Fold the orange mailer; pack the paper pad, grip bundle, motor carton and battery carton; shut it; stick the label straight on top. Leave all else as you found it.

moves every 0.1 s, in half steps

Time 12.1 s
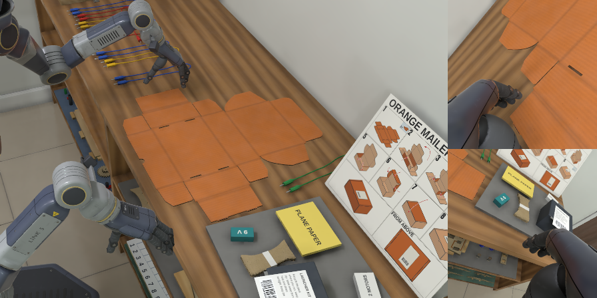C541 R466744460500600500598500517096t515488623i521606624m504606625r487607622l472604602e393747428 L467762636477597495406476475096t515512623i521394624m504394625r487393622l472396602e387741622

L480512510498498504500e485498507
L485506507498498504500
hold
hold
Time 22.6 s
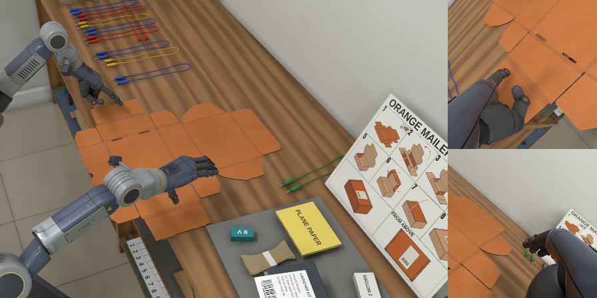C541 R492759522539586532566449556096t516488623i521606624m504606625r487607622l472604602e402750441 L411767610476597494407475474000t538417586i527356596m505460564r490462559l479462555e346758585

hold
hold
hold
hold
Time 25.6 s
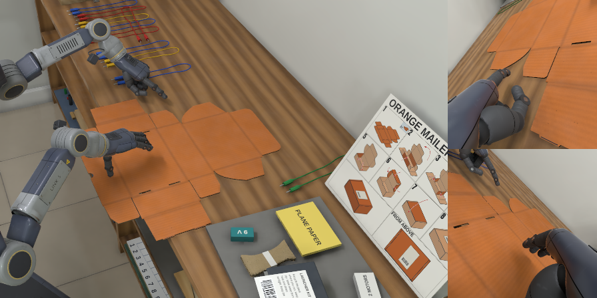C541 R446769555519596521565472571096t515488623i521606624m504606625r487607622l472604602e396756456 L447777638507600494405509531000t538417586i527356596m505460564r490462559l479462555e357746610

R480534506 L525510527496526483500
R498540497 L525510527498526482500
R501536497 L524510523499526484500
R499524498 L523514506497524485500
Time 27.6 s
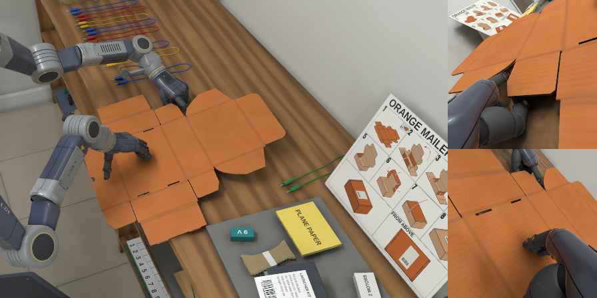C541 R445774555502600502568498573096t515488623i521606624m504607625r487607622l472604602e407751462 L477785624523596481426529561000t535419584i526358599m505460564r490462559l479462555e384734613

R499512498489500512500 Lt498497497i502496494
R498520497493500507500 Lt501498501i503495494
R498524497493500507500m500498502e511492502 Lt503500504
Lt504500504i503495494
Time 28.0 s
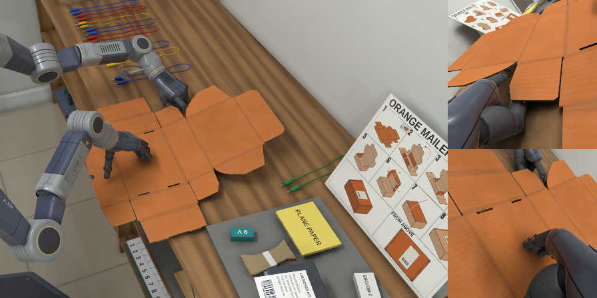C541 R445775555500600499568501574096t515488623i521606624m503607624r487607622l472604602e411748464 L477785624523596481426529561000t535417585i528356597m505460564r490462559l479462555e384734613

R497522495 Li502496494
Rm501498502 Lt502500501i500496494
Li498496493
Rm501498503 Lt501500500i497497495
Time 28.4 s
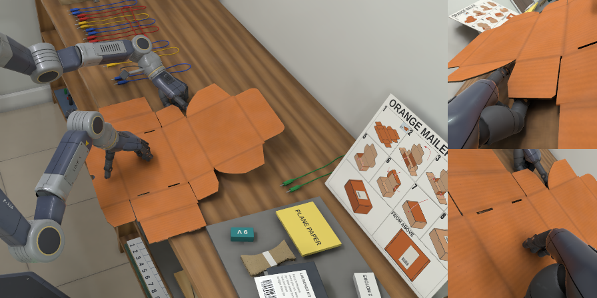C541 R446775556501600499568500573096t515488623i521606624m503607624r487607622l472604602e411748464 L477785624523596481427529561000t537417586i527355594m505460564r490462559l479462555e384733613

Li496499498
Li496501501
Rm502497503 Li497502504
R497526495 Li500503505
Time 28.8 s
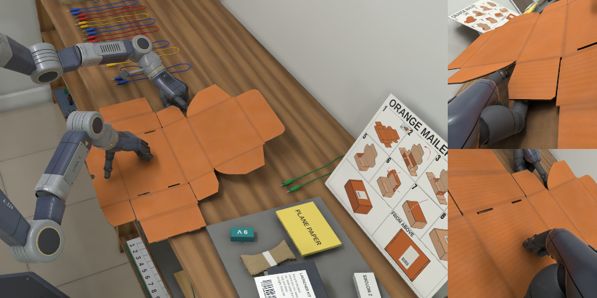C541 R446775555501600499568500573096t515488623i521606624m503607625r487607622l472604602e411748464 L477785624523596481427529561000t538417586i523358598m505460564r490462559l479462555e384733613

R498530497 Li503503504
R498532497 Li507500499
R498534497 Lt497502500i509496495
Rm501499501 Lt498505502i509496494
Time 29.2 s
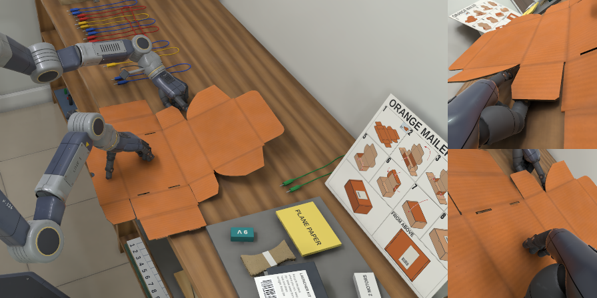C541 R446775556501600500568499573096t515488623i521606624m504604626r487607622l472604602e411748464 L477785624523596481426529561000t537418587i529360601m505460564r490462559l479462555e384733613

Lt499507504i507496494
Rm501501501 Lt499507503i503496494
Lt498500497i498493491
Rm501502502 Lt497497494i492490488
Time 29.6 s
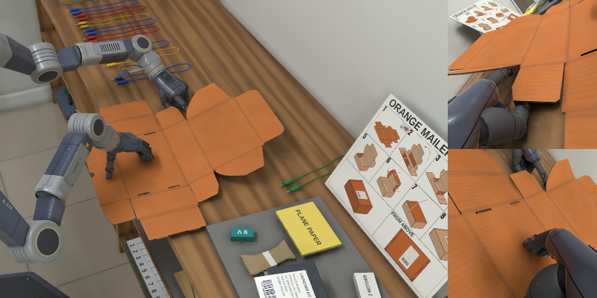C541 R446775556501600500568499573096t515488623i521606624m505605625r487607622l472604602e411748464 L477785624523596481426529561000t535422587i530358597m505460564r490462559l479462555e384733613

Lt496493490i489491488
Rm500502502 Lt495492487i488495492
L505494497499502498500t495492487i492498498
Rm500503502 L520482487497512495500t496495490i500503506
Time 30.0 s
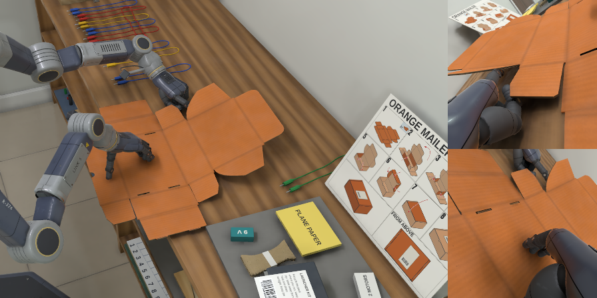C541 R446775556501600500568499573096t515488623i521606624m504605625r487607622l472604602e411749464 L478784623523595480427530562000t529413574i517353591m505460564r490462559l479462555e385733613

L534466478494522494500t498499498i511504507
Rm501503502 L515450476494522494500
R494530494 L489438479498518497500t507505515i512498498l500501500
Rm502502503 L468438487503520501500t507504514i513496494
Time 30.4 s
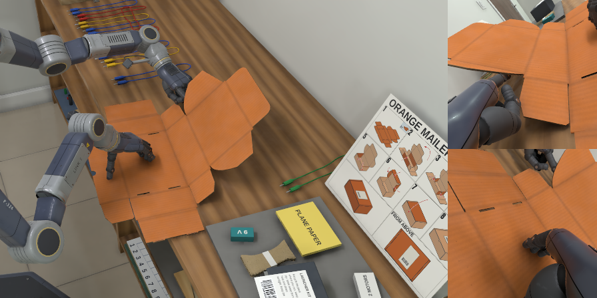C541 R447776556502600500568499573096t515488623i521606624m503607625r487607622l472604602e411749464 L479774620523594474438534570000t530414579i525360601m505460564r490462559l479462555e390727614

L464440488508524505500t507503512i513497494
Rm503501502 L464446488509524506500t505501504i512497494
Rm503500502 L461456487510522508500i507495492
L455466486510518508500i499494492e475500516
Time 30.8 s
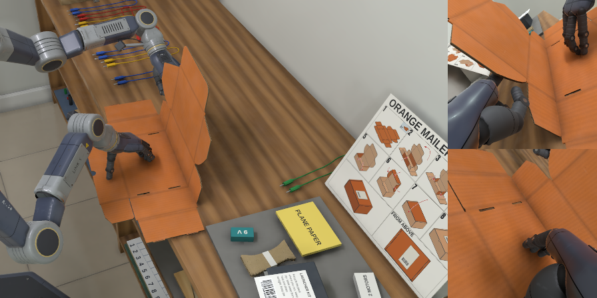C541 R447775556502600501568498573096t515488623i521606624m503608626r487607622l472604602e410749463 L471763617514597478448526582000t537417587i535356595m505460564r490462559l478463555e387727617

L451472486509512506500t501500500i490494494
Rm503499501 L450478485509506506500i488499501
L449484483509500506500t499501499i487504506
L447490480509496506500t497503500i491508509
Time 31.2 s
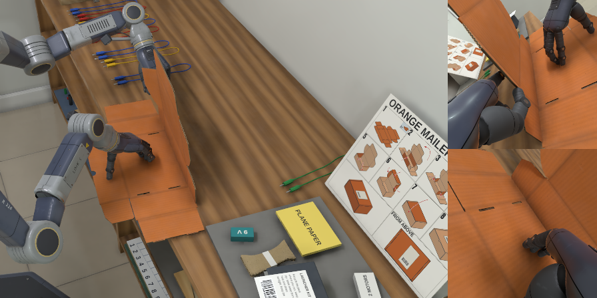C541 R447776556502600500568498573096t515488623i521606624m504608625r487607622l472604602e410748463 L459759614509598485449517584000t537419589i519354594m505460564r490462559l478463555e378731619

Rm503498502 L449496480509496506500t498504501i499509511
L458504487512504507500t498503500i510505506
L470514493513512509500t498500497i512501502
L486524500515518509500t497495493i513496495
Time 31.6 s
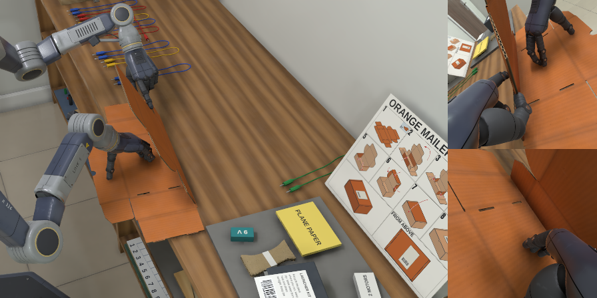C541 R447776556502600500568499573096t515488623i521606624m504608625r487607622l472604602e410748464 L451760613504600493451508587000t534424592i524357598m505460564r490462559l478463555e371735618

L498530504519526511500
Rm503497502 L514538503524526511500
L522538500523522509500t503498497i499504504
L510510505506504501500t503499498i496507508
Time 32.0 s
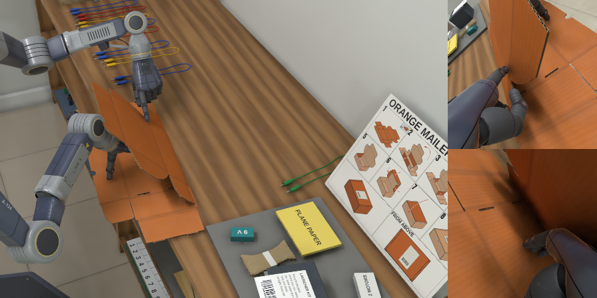C541 R447776556502600500568499573096t515488623i521606624m504608625r487607622l472604602e410748464 L453767613497600507466493594000t534419585i527354593m505460564r490462559l478463555e377731619

L498480511487486494500i495510512e485502507
Rm503496503 L507466519483478492500t502500499i497510511
L528468525486480493500i500508508
L537484528491482494500i504501501
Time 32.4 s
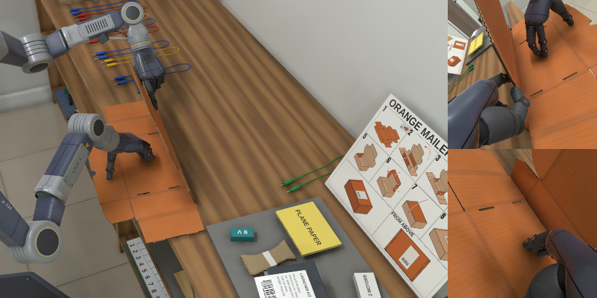C541 R447776556502600500569499573096t515488623i521606624m504608625r487607622l472604602e411749464 L457761617503600495452506588000t537419584i523365605m505460564r490462559l478463555e377730620

Rm503495503 L539502532496484498500i508493493
L537514536499486498500i510491490
Rm502495503 L536522534498488497500i509493491
L534530530494486494500i504496494
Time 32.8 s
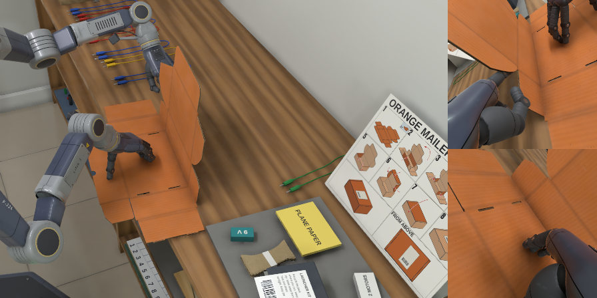C541 R447776556502600500569498573096t515488623i521606624m504607625r487607622l472604602e411749464 L465764624505600493443509582000t537419584i534355595m505460564r490462559l478463555e382726620

L530538528494486494500i497496494
L516546528497490495500i493500500
Rm502495503 L497552528499494498500i493502503
L482558531503498501500
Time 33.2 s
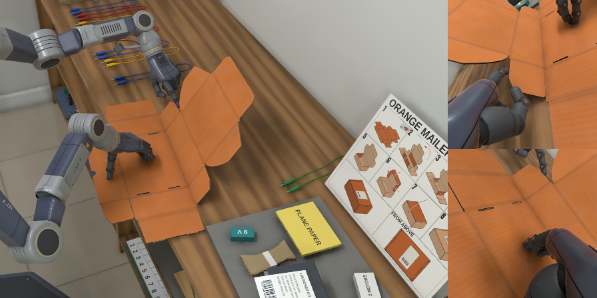C541 R447775556502600500568498573096t515488623i521606624m504607625r487607622l472604602e411749464 L467775630508599490438512577000t537419584i526354593m505460564r490462559l478463555e385726619

Rm502494503 L477556531504500502500i499503504
L481540519i502506508
Li504507508
Li503503504
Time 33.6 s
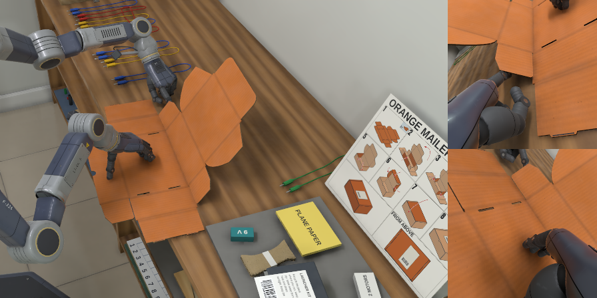C541 R447775556502600501568498573096t515488623i521606624m504607625r487607622l472604602e411749464 L464781634507599491438511578000t537419584i528360601m505460564r490462559l478463555e385726619

Li501499499
Rm502494502 Li499495495
Li498496495
Li497495494
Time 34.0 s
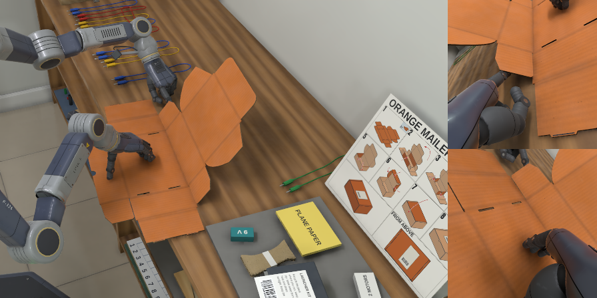C541 R447776556502600500568498573096t515488623i521606624m504607625r487607622l472604602e411749464 L464781634507599492438511578000t537419584i527356597m505460564r490462559l478463555e385726619

L502500499i498496494
Li499496494
Rm503494503 L502498499i501498498
Li502498498
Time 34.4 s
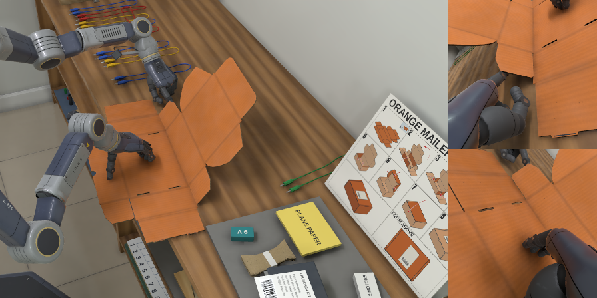C541 R447776556502600500568499573096t515488623i521606624m504607625r487607622l472604602e411749464 L465781634507599492438511578000t537419584i525353593m505460564r490462559l478463555e385726619

Li503498497
Rm503493503 Li504499499
Li502500499
R491528497 L495492503507496507500i501498498
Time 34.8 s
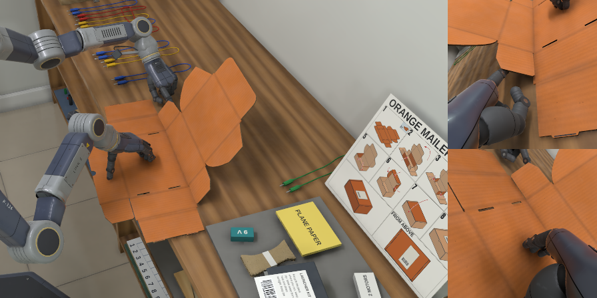C541 R447776556502600500568499573096t515488623i521606624m504607625r487607622l472604602e411749464 L464781634506600492437510577000t537419584i529353593m505460564r490462559l478463555e386726619

R491526497 L484480508517490515500i499500500
R491522497 L479474511522486519500i497505506e468502516
R490520495 L475472513523484521500i497508509
R491520497 L475472513524486523500
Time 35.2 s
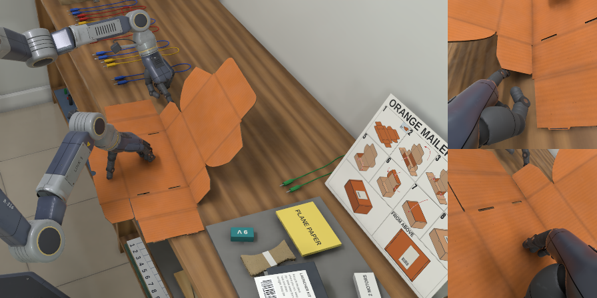C541 R447775556501600499568500573096t515488623i521606624m504608625r487607622l472604602e411748464 L459775637491599509430488570000t537419584i526359599m505460564r490462559l478463555e380726622

L477472512522486524500i500501501
Rm502492502 L469488515515490516500i501498498
L457510518507496507500
L458524513i501498499
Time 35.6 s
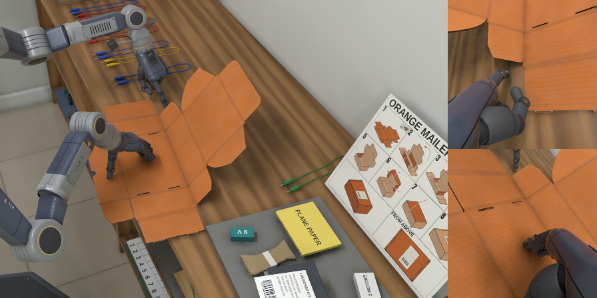C541 R447775556500600499568500573096t515488623i521606624m504607625r487607622l472604602e411748464 L451774641481597517428474564000t537419584i526358598m505460564r490462559l478463555e376726624

L473526503i501499499
Rm502492502 L481518496
L478508492i500499499
L471502492i501495494
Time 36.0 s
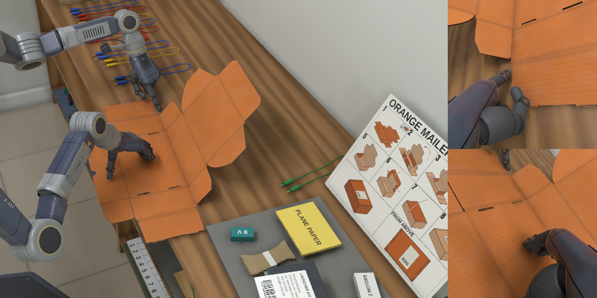C541 R447775556500600499568500573096t515488623i521606624m504607625r487607622l472604602e411748464 L447777641481597517428475564000t537419584i526356596m505460564r490462559l478463555e371730623

Rm502491502 L467502497i502495494
L468502499i503496494
L468500499i505496494
L482486502i504499498
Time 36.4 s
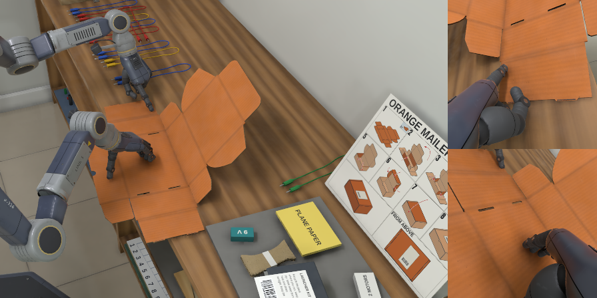C541 R447775556500600499568500573096t515488623i521606624m504607625r487607622l472604602e412748464 L440777641481597517428474564000t537419584i529350587m505460564r490462559l478463555e365733622

L503466505i501503504
L512466504i498504506
L507482500i497502503
hold
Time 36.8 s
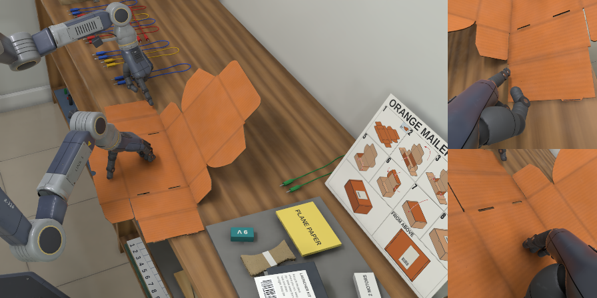C541 R447775556500600499568500573096t515488623i521606624m504607625r487607622l472604602e412748464 L442772642481597517428474564000t537419584i528355595m505460564r490462559l478463555e366731623

hold
L500500500
Rm502491503 Li500499499
Rm502490503 L501500497500496500500
R490518495 L505502490500482500500e494504499
R491516497 L511504484500470500500
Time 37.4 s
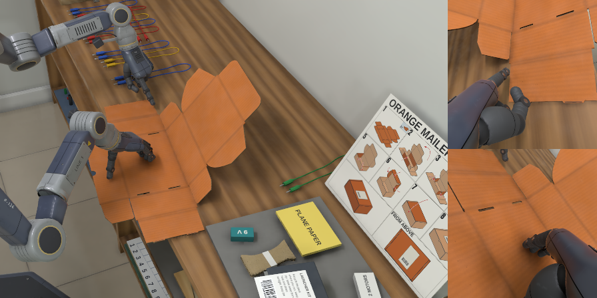C541 R447775556500600499568501573096t515488623i521606624m504607625r487607622l472604602e412748464 L442772641479597516424474560000t537419584i527354595m505460564r490462559l478463555e366731623

R491514497 L514502481500466500500
R491512497 L513504480502466499500i500501501
R491512497m502490502 L508510483502476499500
R492510498 L502516489500486500500
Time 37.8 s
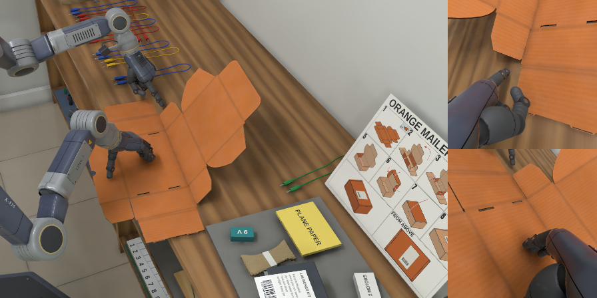C541 R447775556499600498568502573096t515488623i521606624m504607626r487607622l472604602e412748464 L445774637477597511413474541000t537419584i527355596m505460564r490462559l478463555e365735621

R493508497m502489501 L500520493i499501502
R493506497 L500522496
Rm501490501
L496504498i500501500
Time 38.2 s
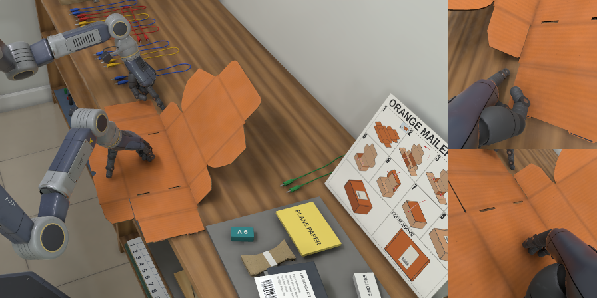C541 R447775556498600497568503573096t515488623i521606624m505603626r487607622l472604602e413747465 L445778637477597510411475539000t537419584i527355595m505460564r490462559l478463555e364736619

Rm500495501 L490504495i500498498
L483502492i501498497
Rm499497501 L478500492i502502502
L478498492i502503504
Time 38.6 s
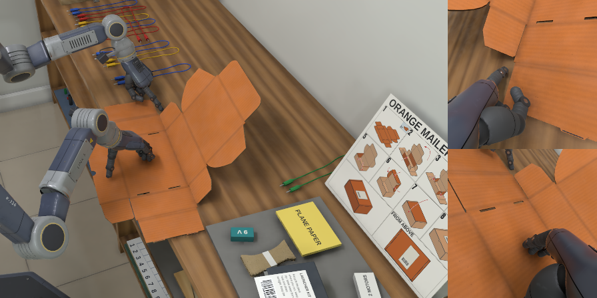C541 R447775556498600497568503573096t515488623i521606624m505602626r487607622l472604602e413747465 L442778636477597510411474539000t537419584i527353592m505460564r490462559l478463555e362738618

Rm499498501 L478498495i502506507
Rm499499501 L477500498i501509510
L478502500i500509510
Rm499502500 L478502500i500511511
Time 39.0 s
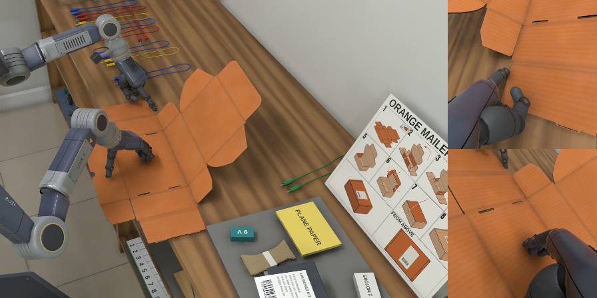C541 R446774556498600497568504574096t515488623i521606624m505601626r487607622l472604602e413747465 L438778635477597510411475538000t537419584i527356596m505460564r490462559l478463555e359740617

Rm499503500 L476502499i500511512
Rm499504500 L476502499i501511511
Rm499504500 Li502510509
Rm499504500 Li504506506
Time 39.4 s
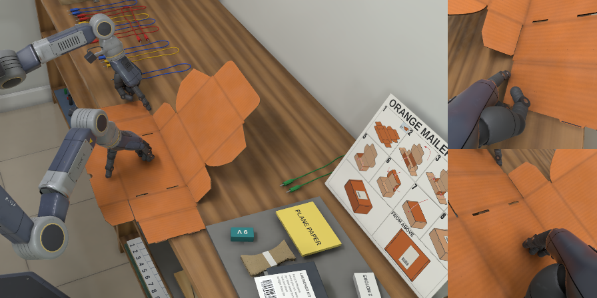C541 R446774556498600497568504574096t515488623i521606624m504603626r487607622l472604602e413747465 L435777635478597510411476538000t537419584i525359599m505460564r490462559l478463555e356741616

Li505504503
Rm500504500 Li506501501
Rm500505499 Li506500499
L496504498i506499499
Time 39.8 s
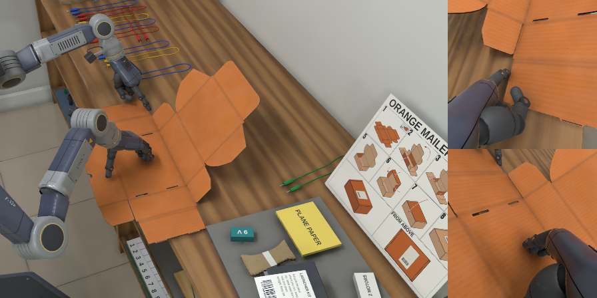C541 R446775556498600497568504574096t515488623i521606624m504604626r487607622l472604602e413747465 L434778635477597510411475538000t537419584i528357597m505460564r490462559l478463555e356741616

Rm500506499 Li504500499
Rm500506500
Li501503503
Li499504505
Li498505507
L503500498500504500500i497506507
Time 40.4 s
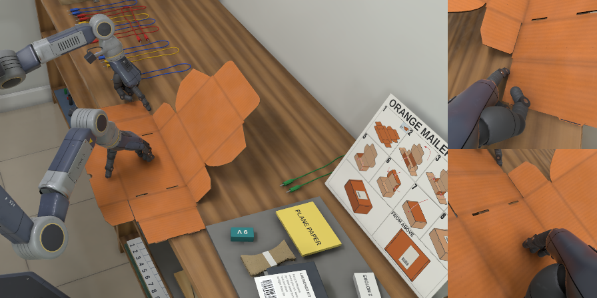C541 R446775556498600497568504573096t515488623i521606624m504607625r487607622l472604602e413747465 L434778635477597510411475538000t537419584i527356596m505460564r490462559l478463555e356741616

R499512498 L514500503497506495500i498507508
R499516498 L523500506496510491500e512488511
R498520497 L529500508496512491500i500503504
R498522497 L531502508495514489500i501498498
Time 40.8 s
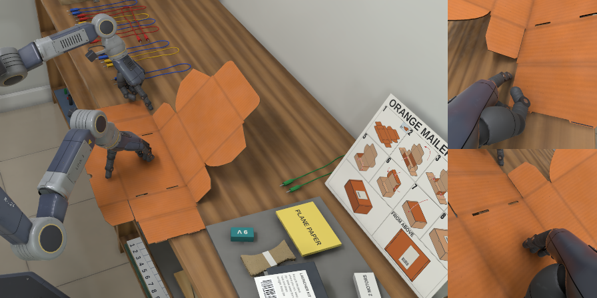C541 R446775556499600498568502573096t515488623i521606624m504607625r487607622l472604602e412747465 L439778636483598508412482545000t537419584i525362603m505460564r490462559l478463555e358739617

L535508513494522490500i503494493
L538514518492530488500i502495494
L538516518492534488500i501495494
L538516518491532489500i500495494
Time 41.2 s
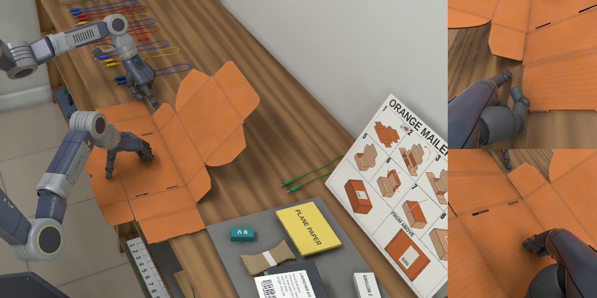C541 R446775556500600499568501573096t515488623i521606624m504606625r487607622l472604602e412748464 L447780640493600505423492563000t537419584i527358599m505460564r490462559l478463555e366734620

L538514518491532489500
L537512505494530490500i500498497
L532508468
L515500443501504497500i499501502
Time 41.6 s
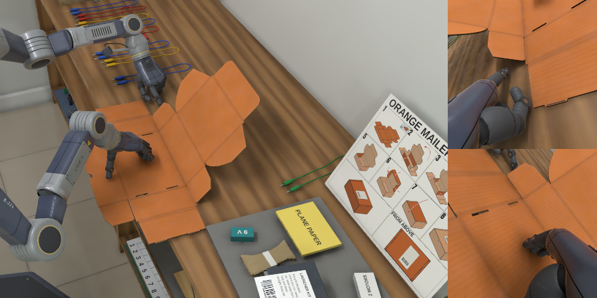C541 R446775556500600499568501573096t515488623i521606624m504606625r487607622l472604602e412748464 L455783639499600500436500577000t537419584i527355595m505460564r490462559l478463555e377729621

Rm500505501 L481488453i499502502
L457478473e446528497
L453466475502496503500i501502502e447520499
L461458468504492507500i502501501
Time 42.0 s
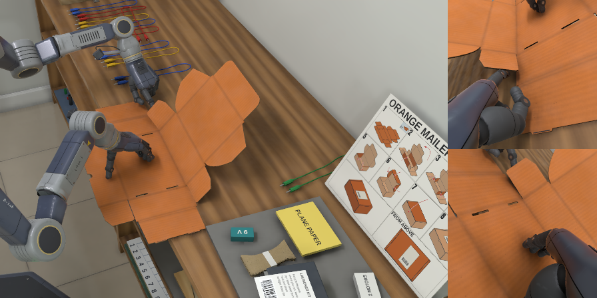C541 R446775556500600499568501573096t515488623i521606624m504606625r487607622l472604602e411748464 L448779631499600502435498576000t537419584i526357598m505460564r490462559l478463555e367735619

Rm500505501 L468456461507490507500i503500500
L475458454509488511500i503499498
L484460449510486512500i502497497
L490464444509486511500i501496496
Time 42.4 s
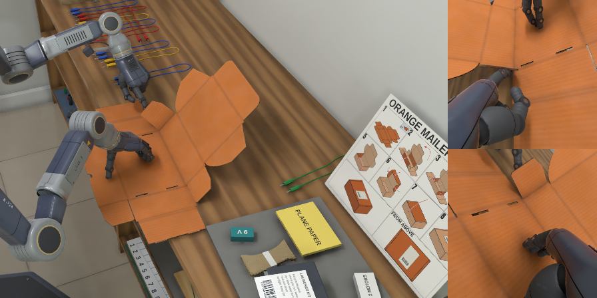C541 R446775556500600499568501573096t515488623i521606624m504606626r487607622l472604602e411748464 L442769622492599508429488569000t537419584i528358598m505460564r490462559l478463555e361739617

L500470441509486511500i500495495
L512478438509486513500i498497496
L523486440509488513500i498496494e534490504
Rm500506500 L533496448506490510500i498496494e538486504
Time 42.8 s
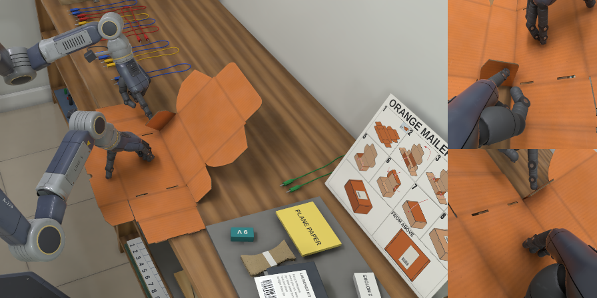C541 R446775556500600499568501573096t515488623i521606624m504606626r487607622l472604602e411748464 L444764609482597514423477560000t537419584i526355595m505460564r490462559l478463555e366738617

L540506462503494505500
L544514476i501496494
L539518487i503496494
Rm499506499 L531516492i505496494
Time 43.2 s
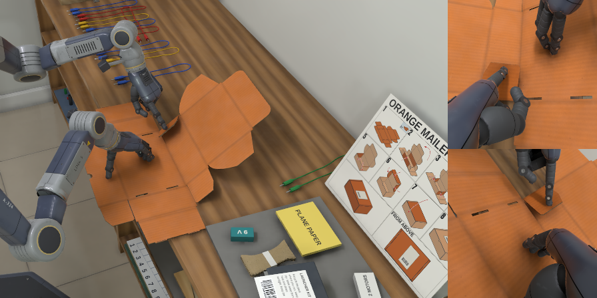C541 R446775556500600499568501573096t515488623i521606624m504606626r487607622l472604602e411748464 L453767603479597515422474558000t537419584i526351590m505460564r490462559l478463555e373736616

L517510496i505497495
Li503500499
Li500502503
Li496506509
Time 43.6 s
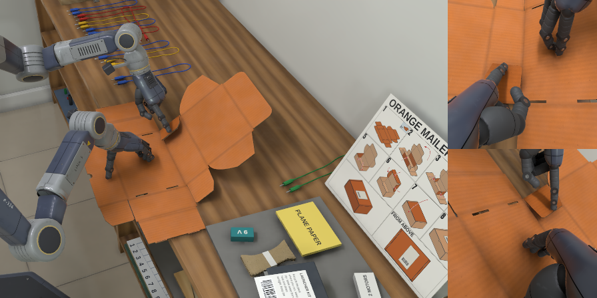C541 R446775556500600499568501574096t515488623i521606624m504607625r487607622l472604602e411748464 L455768603479597515422474558000t537419584i531350587m505460564r490462559l478463555e375736616

Li493510514
L504504500i491511513
Rm500505501 L514512500i492511511
Li496503503
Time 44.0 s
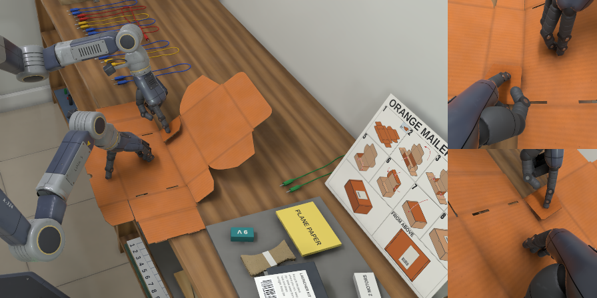C541 R446775556500600499568501574096t515488623i521606624m504607625r487607622l472604602e411748464 L456769602480597515422475558000t537419584i522362603m505460564r490462559l478463555e376736615

L489490502i501498497
L467474507i507494493
L450472515i512495494
L448478526499502498500i513493490
